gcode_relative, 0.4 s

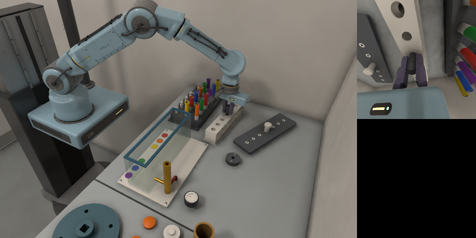R 643 239 897, 0 0 -100, -99 12 0, 15. Camera 857 -538 1464, -38 69 -62, 88 48 0

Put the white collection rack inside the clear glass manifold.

G91 G1 X0.1 Y0.0 Z7.8 A0.0 B0.0 C0.0 S0.0
